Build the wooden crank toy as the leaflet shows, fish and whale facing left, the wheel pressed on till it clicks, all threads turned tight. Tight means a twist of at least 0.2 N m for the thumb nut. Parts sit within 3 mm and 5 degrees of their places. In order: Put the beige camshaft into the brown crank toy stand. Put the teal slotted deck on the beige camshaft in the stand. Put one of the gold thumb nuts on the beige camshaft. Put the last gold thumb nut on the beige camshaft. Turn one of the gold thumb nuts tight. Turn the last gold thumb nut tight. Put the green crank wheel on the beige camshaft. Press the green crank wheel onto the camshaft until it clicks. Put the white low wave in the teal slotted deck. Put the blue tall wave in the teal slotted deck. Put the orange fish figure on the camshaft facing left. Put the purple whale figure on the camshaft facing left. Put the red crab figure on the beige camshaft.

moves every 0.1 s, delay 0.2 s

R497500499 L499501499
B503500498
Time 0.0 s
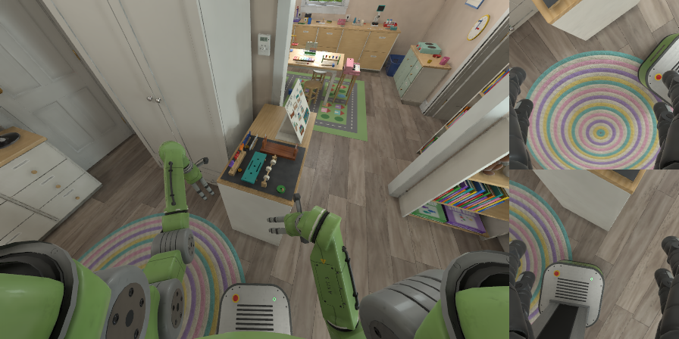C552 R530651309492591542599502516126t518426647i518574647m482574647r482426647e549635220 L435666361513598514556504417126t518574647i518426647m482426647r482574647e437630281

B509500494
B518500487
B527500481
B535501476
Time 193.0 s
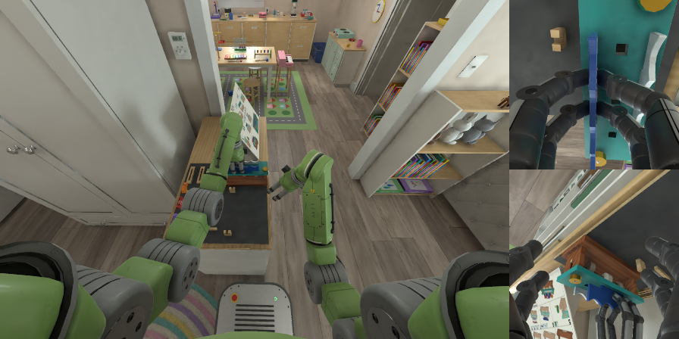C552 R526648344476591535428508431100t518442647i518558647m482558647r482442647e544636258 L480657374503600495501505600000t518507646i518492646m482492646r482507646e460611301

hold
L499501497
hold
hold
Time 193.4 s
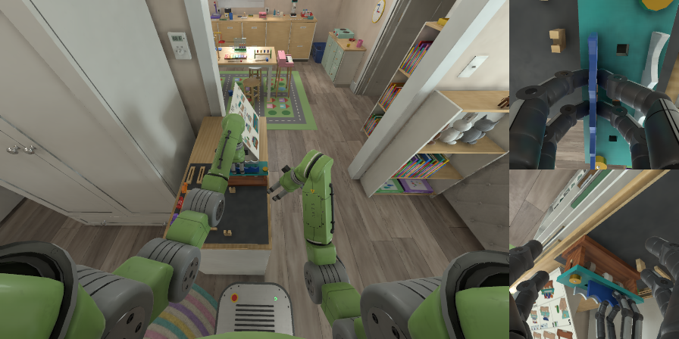C552 R526648344476591535428508431100t518442647i518558647m482558647r482442647e544636258 L480659374501600495501505600000t518507646i518492646m482492646r482507646e461612301

Lt500479489i500532480m500533479r500469481
Lt500493497i500512495m500512495r500488495
Lt500501500i500499500m500499500r500501500
Lt500501500
Lt500501500i500499500m500499500r500501500
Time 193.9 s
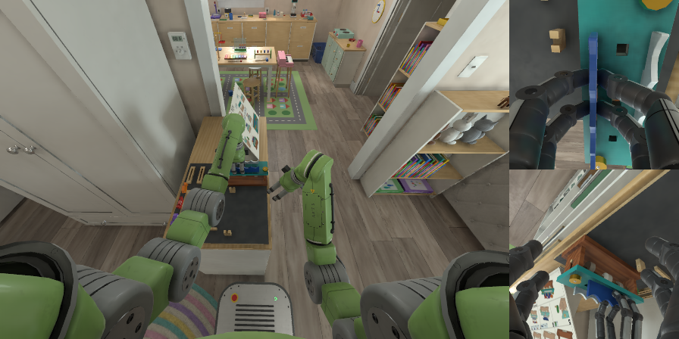C552 R526648344476591535428508431100t518442647i518558647m482558647r482442647e544636259 L480659374501600495501505600001t518507646i518491646m482492647r482508646e461612301

Lt500502500i500499500m500499500r500501500
Lt500506500i500495500m500494500r500505500
Lt500514500i500488500m500487499r500513500
Lt500517500r500515500
Lt500515501i500493500m500493500r500515500
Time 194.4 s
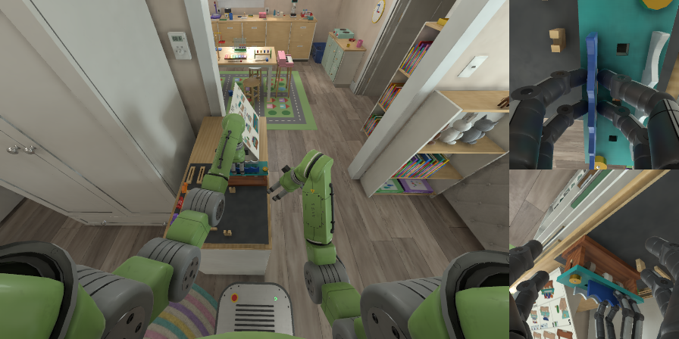C552 R526648344476591535428508431100t518442647i518558647m482558647r482442647e544636259 L480659374501600495501505600008t518511645i518486646m482487647r482511646e461612301

Lt500511501i500498500r500511500
Lt500505501i500503500m500502500r500503500
Lt500492498i500515495m500514495r500484496
Lt500479493i500529487m500529487r500467488
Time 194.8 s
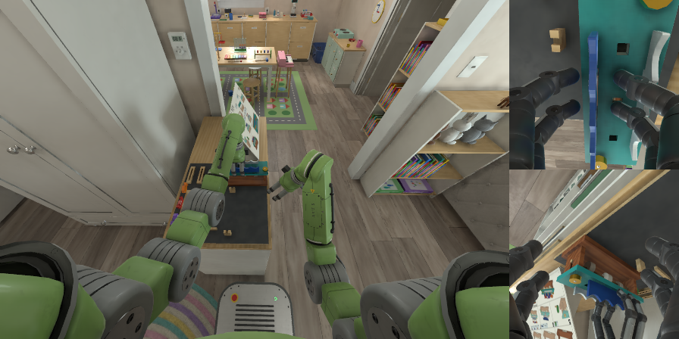C552 R526648344476591535428508431100t518442647i518558647m482558647r482442647e544636259 L480659374501600495501505600032t518526646i518478647m482478647r482527646e461612301

Lt500469487i500538478m500538478r500458478
Lt500505503i500486504m500487504r500510504
L498498497500500500500t500513506i500481507m500480507r500514506
Lt500515506i500478507m500478507r500516506
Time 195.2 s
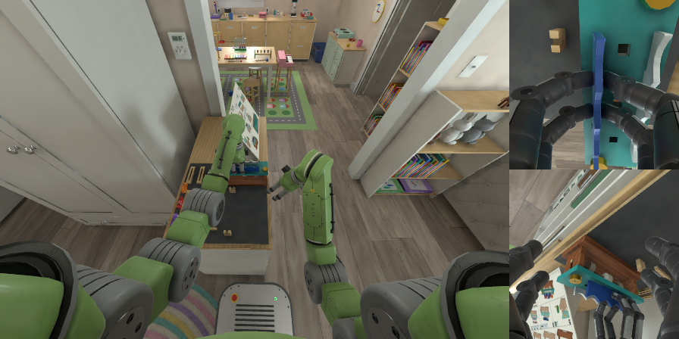C552 R526648344476591535428508431100t518442647i518558647m482558647r482442647e544636258 L480659374502600495501505600000t518510641i518494641m482494640r482510642e461612301

Lt500507503i500490503m500490503r500508503
Li500499500m500499500r500503501
Lt500503501i500504499m500503499
L499501498m500503499r500501500
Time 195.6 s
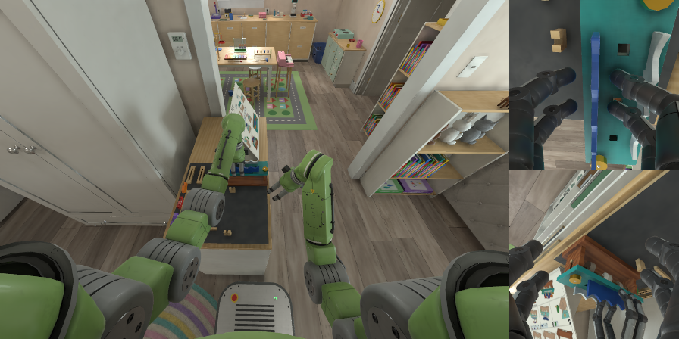C552 R526648344476591535428508431100t518442647i518558647m482558647r482442647e544636259 L480658374501600495501505600032t518522647i518474648m482475648r482523647e461612301

L499499497
L499493497
L498485497t500501500r500499499
L494477495502496500500t500498499
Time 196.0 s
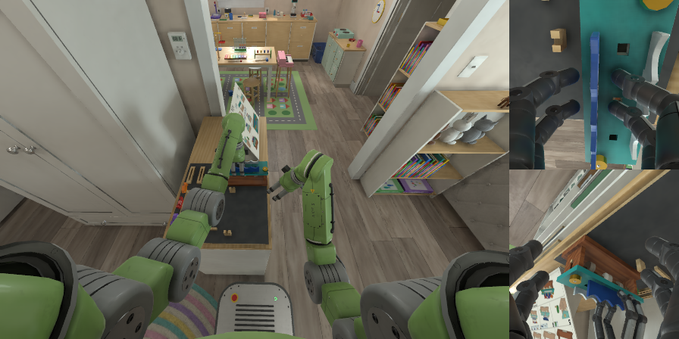C552 R526648344476591535428508431100t518442647i518558647m482558647r482442647e544636259 L480658374501600495501505600030t518524648i518478647m482477647r482523647e461612301

L487475493504492500500
L476480489509484500500t500498499
L465488485513475499500
L457492482516470497500
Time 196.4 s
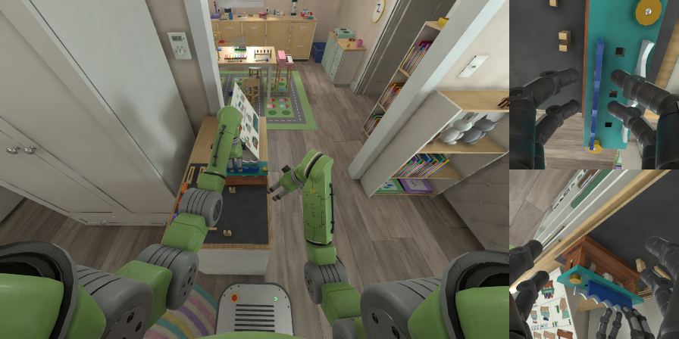C552 R526648344476591535428508431100t518442647i518558647m482558647r482442647e544636258 L477649373501600500493500600029t518523647i518478647m482478646r482522646e459609299

L453493481516467495500
L450496480514465493500
L448499481509464491500
L448505482500464491500
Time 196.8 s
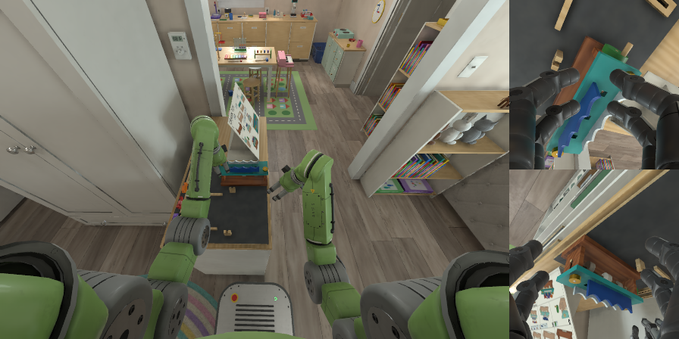C552 R526648344476591535428508431100t518442647i518558647m482558647r482442647e544636259 L459644366502597524449480583028t518522646i518478647m482478646r482522646e452620284

L449511483492465492500
L451515484487467493500
L454515486485469494500
L461513487486473497500
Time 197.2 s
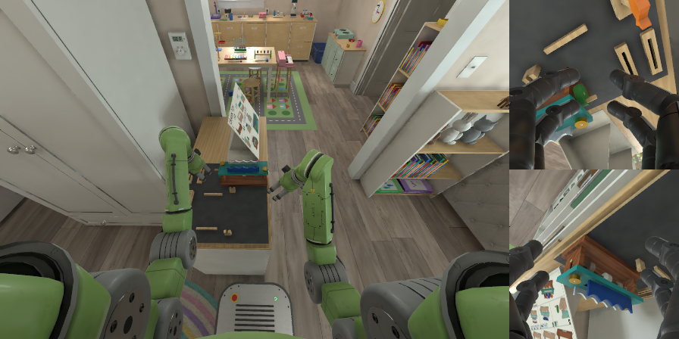C552 R526648345476591535428508431100t518442647i518558647m482558647r482442647e544636259 L437647359500597522411490545028t518522646i518478647m482478646r482522646e444622275

L468511489489477499500
L476508491492483500500
L484506493494489500500
L491503496497494500500
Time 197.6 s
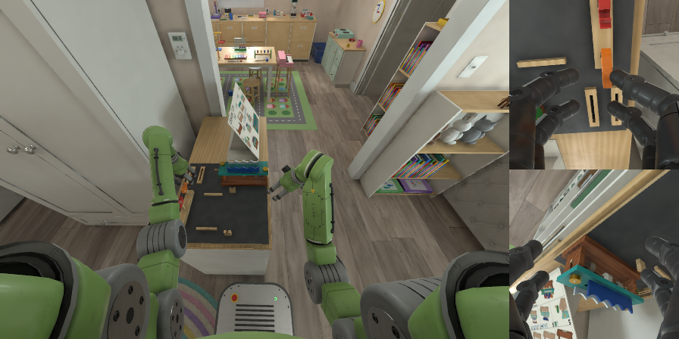C552 R526648344476591535428508431100t518442647i518558647m482558647r482442647e544636259 L422653354500600504400500509028t518522646i518478647m482478646r482522646e438615278

hold
L499501498
hold
L499502498
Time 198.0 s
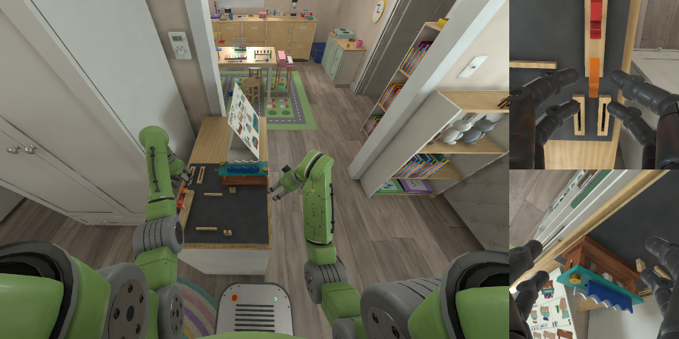C552 R526648344476591535428508431100t518442647i518558647m482558647r482442647e544636259 L418654353500600500400500502028t518522646i518478647m482478646r482522646e436613280

L499512498
L499522498
L499526498
L499522499
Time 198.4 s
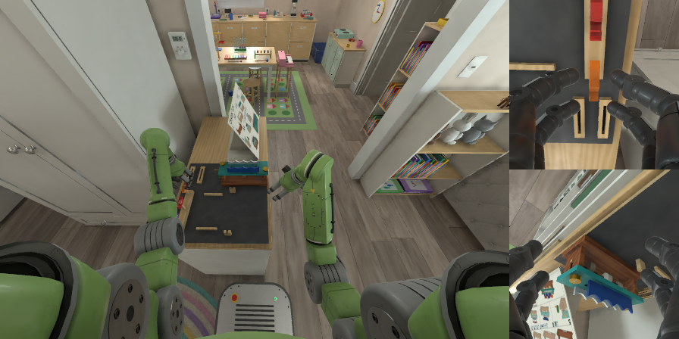C552 R526648345476591535428508431100t518442647i518558647m482558647r482442647e544636259 L418657353500600500400500502028t518522646i518478647m482478646r482522646e436615280

L499513499
hold
hold
hold
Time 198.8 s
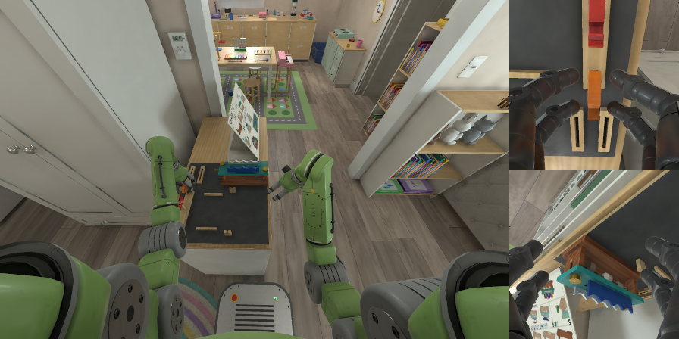C552 R526648344476591535428508431100t518442647i518558647m482558647r482442647e544636259 L418664353500600500400500502028t518522646i518478647m482478646r482522646e437619279

L499500498500501500500t500496500i500506499m500505500r500496500
hold
Lt500496500i500506500m500505500r500496500
Lt500496500i500504500m500505500r500496500
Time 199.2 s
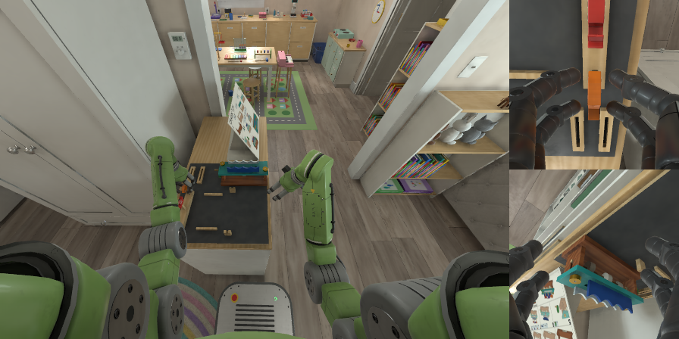C552 R526648345476591535428508431100t518442647i518558647m482558647r482442647e544636259 L418664353500600500400500503024t518520646i518480647m482480647r482521646e436620279

Lt500496500i500504500m500505500r500496500
Lt500496500i500505500m500505500r500496500
Lt500496500i500505500m500505500r500496500
Lt500496500i500505500m500505500r500496500
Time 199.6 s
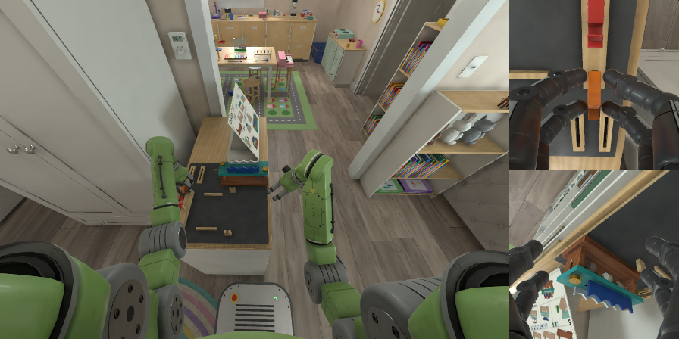C552 R526648345476591535428508431100t518442647i518558647m482558647r482442647e544636259 L418664353500600500400500503013t518515646i518486646m482486647r482516646e437619279

Lt500501500i500500499m500505500r500495500
Lt500494498i500509496m500509496r500492497
Lt500482491i500526486m500524486r500476487
Lt500472484i500538475m500537474r500463475
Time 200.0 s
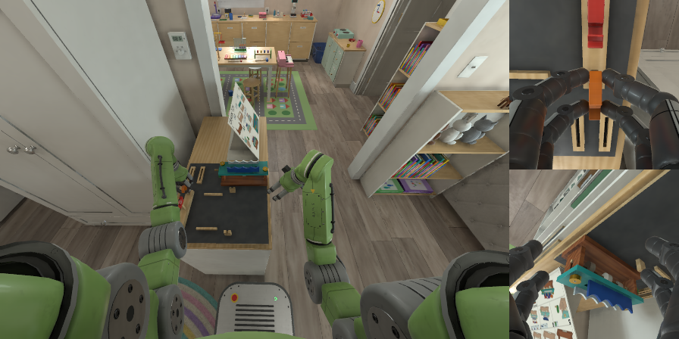C552 R526648345476591535428508431100t518442647i518558647m482558647r482442647e544636259 L418664353500600500400500503010t518514647i518488647m482489647r482514647e437619279

Lt500471482i500540472m500539472r500460472
L500499499
L500491499t500472483r500461474
L500482499500498500500
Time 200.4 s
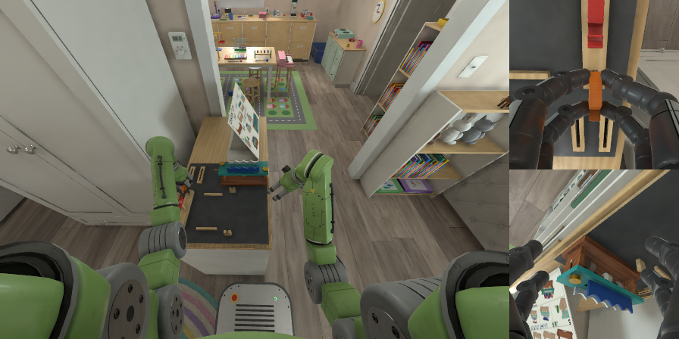C552 R526648345476591535428508431100t518442647i518558647m482558647r482442647e544636259 L418664353500600500400500503005t518511645i518490646m482490646r482512645e437619279

L505480502500492500500
L512483507500486500500
L519485512500478500500
L524484516500471500500
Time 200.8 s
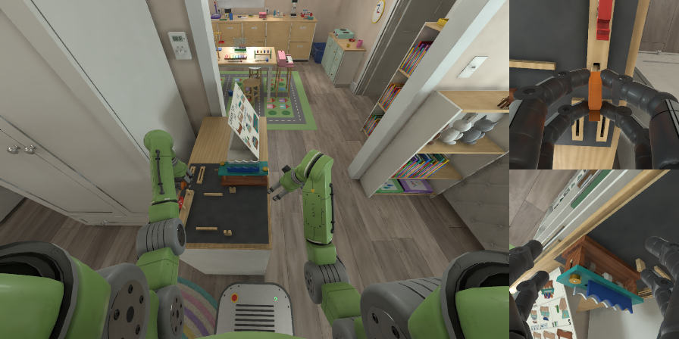C552 R526648345476591535428508431100t518442647i518558647m482558647r482442647e544636259 L420657354500600500400500495005t518511645i518490646m482490646r482512645e437616280

L528483519501466500500
L530481520501464500500
L531481520500463499500
L531481520501463499500
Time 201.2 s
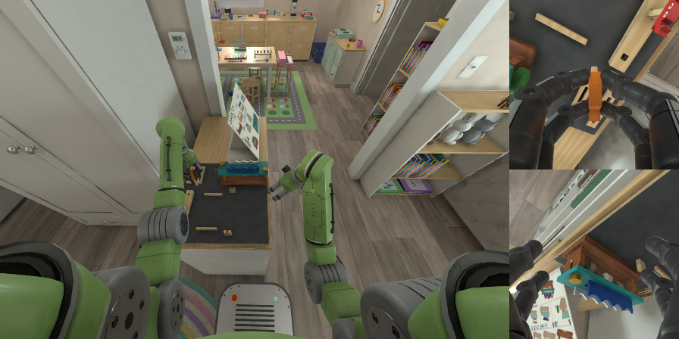C552 R526648344476591535428508431100t518442647i518558647m482558647r482442647e544636259 L432650362499600500412499452005t518511645i518490646m482490646r482512645e440607285

L532481520501463500500
L532481520501462500500e516477528
L532481519501463499500e517481529
L533483518501465499500e518483529
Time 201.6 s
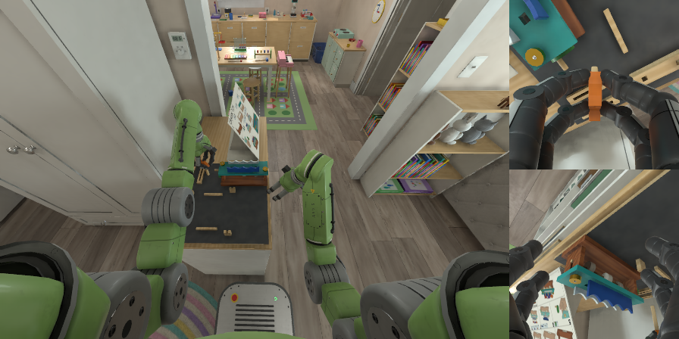C552 R526648344476591535428508431100t518442647i518558647m482558647r482442647e544636259 L446641372499600499451499413005t518511645i518490646m482490646r482512645e445595293

L538487514501472500500e522486524
L544492508501481500500e525491520
Re502498505 L547497502501491499500e526497515
L547501498e526499514
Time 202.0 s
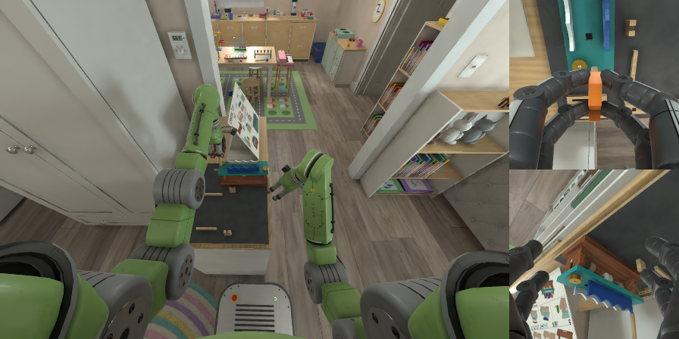C552 R526647344476591535428508431100t518442647i518558647m482558647r482442647e544635258 L462635379499600499495499400005t518511645i518490646m482490646r482512645e452588301

L547503497
L546504497
L544503497
L540504496500500500500e526493513
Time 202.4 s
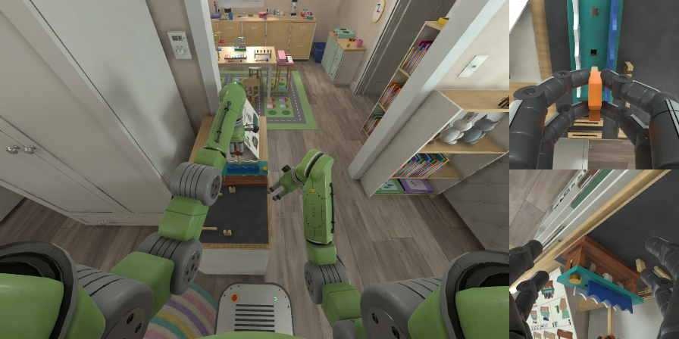C552 R526647344476591535428508431100t518442647i518558647m482558647r482442647e544635258 L483635380500600500500500400005t518511645i518490646m482490646r482512645e462587304

Re502500507 L529507496e521502512
L517510496e514505509
L506507496e508501507
Le505498507
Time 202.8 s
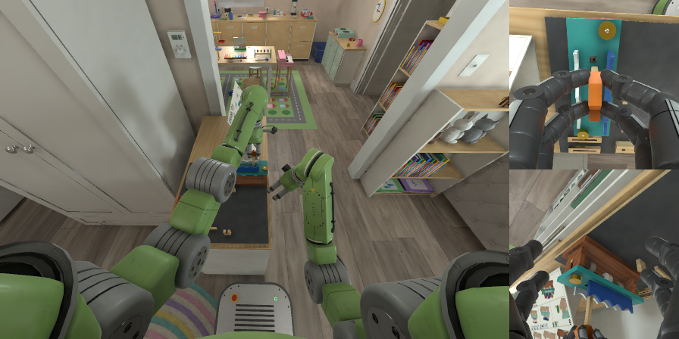C552 R526646344476591535428508431100t518442647i518558647m482558647r482442647e544635258 L499637380499600499500499400005t518511645i518490646m482490646r482512645e470585306

hold
hold
L499501498500500498500
L499503499
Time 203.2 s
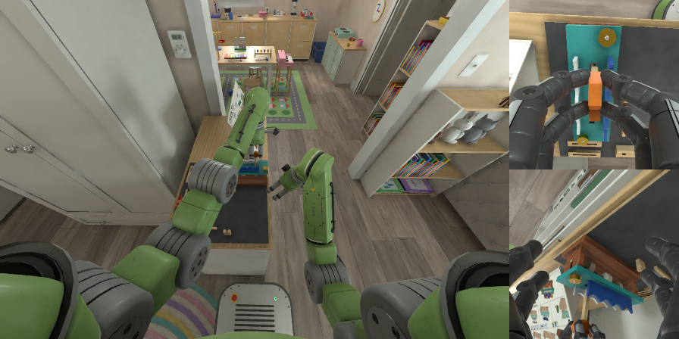C552 R526646344476591535428508431100t518442647i518558647m482558647r482442647e544634259 L500638380499600500500500400005t518511645i518490646m482490646r482512645e472586306

L498503498
L497503497
L497504496
L498505496
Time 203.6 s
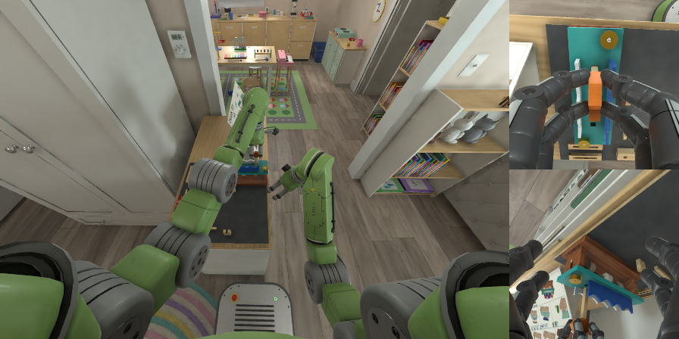C552 R526646344476591535428508431100t518442647i518558647m482558647r482442647e544634258 L500638380501600500500500400005t518511645i518490646m482490646r482512645e471587306

L498506496
L498507496
L498505496
hold
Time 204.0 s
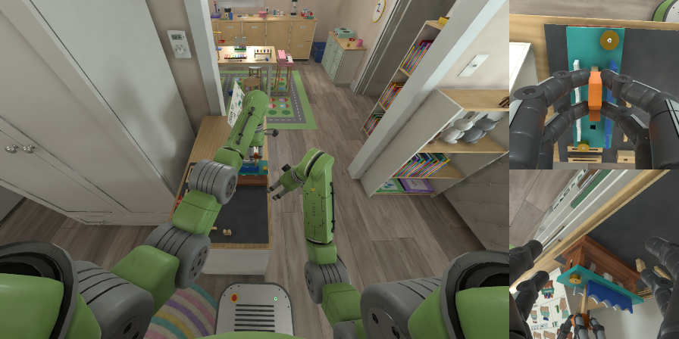C552 R526646344476591535428508431100t518442647i518558647m482558647r482442647e544634259 L500641380501600500500500400005t518511645i518490646m482490646r482512645e471588306

hold
L498506497
L498513497
L498515496
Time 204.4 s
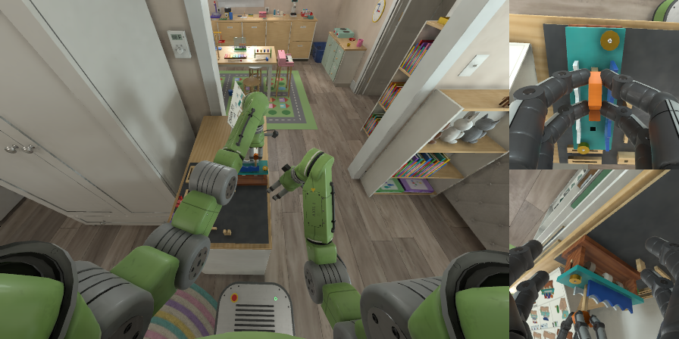C552 R526646344476591535428508431100t518442647i518558647m482558647r482442647e544634259 L500642380501600500500500400005t518511645i518490646m482490646r482512645e471589306

L498513496
L498508496
hold
hold
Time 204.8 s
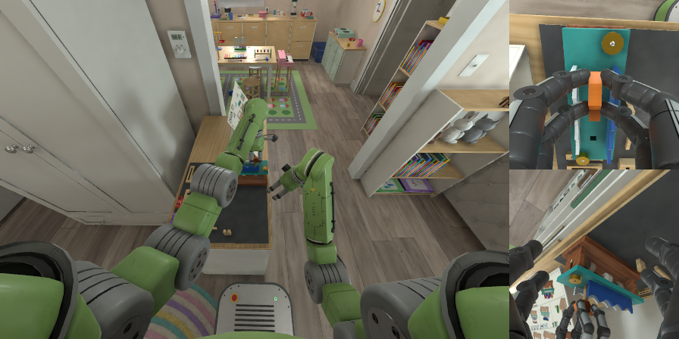C552 R526646344476591535428508431100t518442647i518558647m482558647r482442647e544634258 L500648380501600499500499400005t518511645i518490646m482490646r482512645e471592306

hold
hold
Lt500479488i500531482m500531481r500469482
Lt500492497i500512495m500512495r500488495
Lt500501500i500500501m500499500r500500501
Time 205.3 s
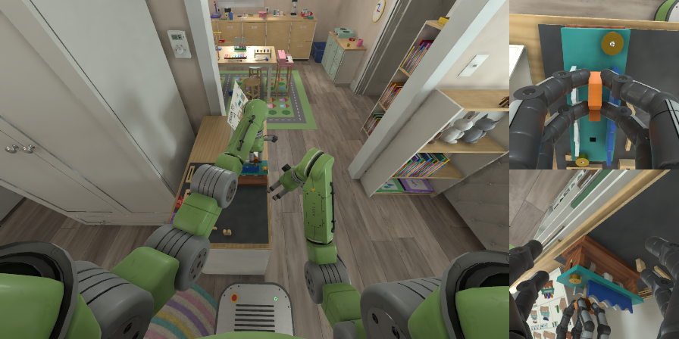C552 R526646344476591535428508431100t518442647i518558647m482558647r482442647e544634259 L500648380501600500500500400005t518511645i518490646m482490646r482512645e471592306

Lt500501500i500499500r500501500
Lt500501500i500499500m500499500r500501500
Lt500501499i500498499m500499499r500502499
Lt500505500i500493500m500493500r500505500
Lt500509500i500490500m500489500r500509500
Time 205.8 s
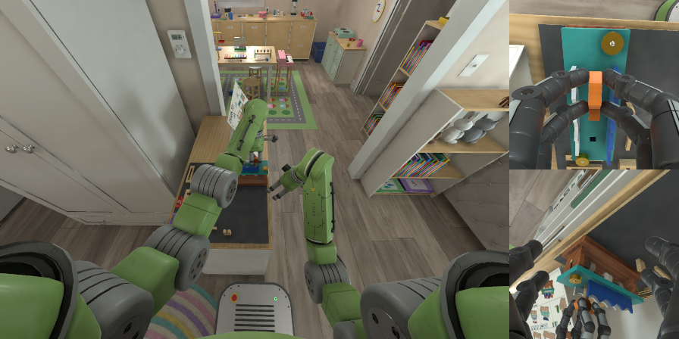C552 R526646344476591535428508431100t518442647i518558647m482558647r482442647e544634259 L500648381501600500500500400010t518514646i518488646m482488646r482514646e471592306

Lt500507501m500491501r500506501
Li500496500m500496500
Lm500499500
hold
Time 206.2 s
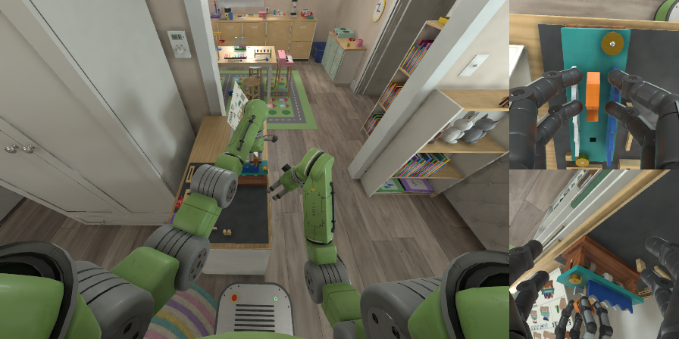C552 R526646344476591535428508431100t518442647i518558647m482558647r482442647e544634259 L500648380501600500500500400026t518521646i518479646m482479646r482521646e471592306

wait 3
L499499497
L499497496
L498493496
L497488495
L493481493501503499500
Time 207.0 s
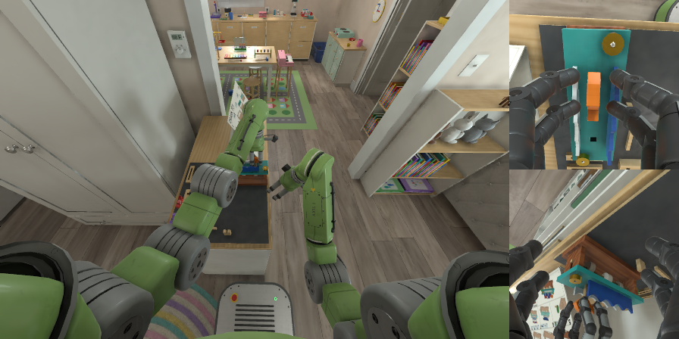C552 R526646344476591535428508431100t518442647i518558647m482558647r482442647e544634258 L500647381501600500500500400028t518522647i518478646m482478646r482522647e471592306

L487478488502506500500
Re502499506 L476481480503512500500e492509488
L466486472505518500500
L459489466506522501500
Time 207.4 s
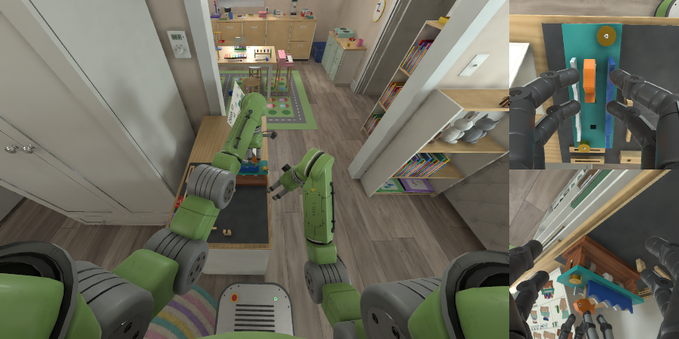C552 R526646344476591535428508431100t518442647i518558647m482558647r482442647e544634258 L498640379501600502496502400028t518522647i518478646m482478646r482522647e469590303

L455488463506524502500
L455489463505524503500e481510469
L455490464505524504500e482508470
L455491464505524504500
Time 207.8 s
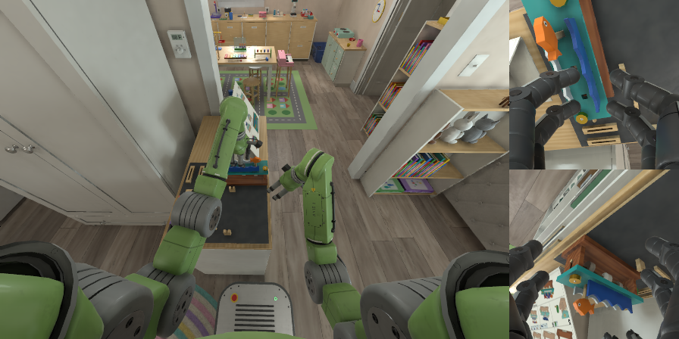C552 R526646344476591535428508431100t518442647i518558647m482558647r482442647e544634259 L482634366502599511466511407028t518522647i518478646m482478646r482522647e460600288

L455494463504524504500
L455502464502524505500
L455511465500523506500
L456519466498523505500
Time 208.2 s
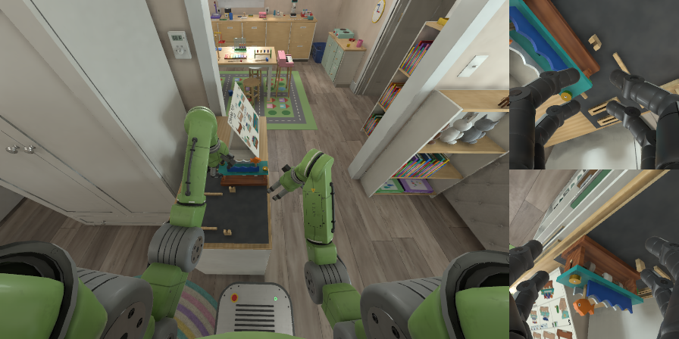C552 R526647345476591535428508431100t518442647i518558647m482558647r482442647e544635259 L463630352503598520435517426028t518522647i518478646m482478646r482522647e451606271

L457524466496522505500
L458526467495522505500
L459527467495522505500
L459527468496522504500e497513485
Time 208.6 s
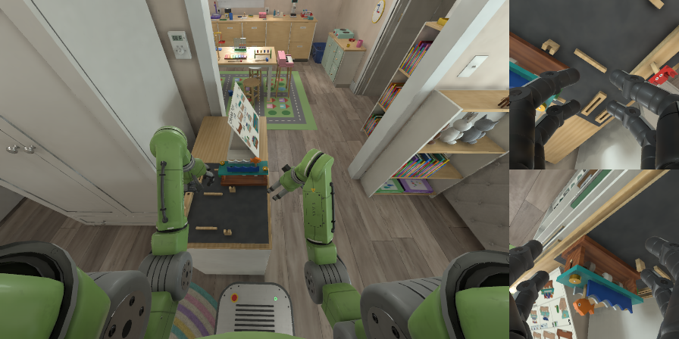C552 R526647345476591535428508431100t518442647i518558647m482558647r482442647e544635259 L445636338502598518413511452028t518522647i518478646m482478646r482522647e446614258

L460526468496521504500e499508484
L465523472496518503500
L470519476497516503500
L477514482498512502500
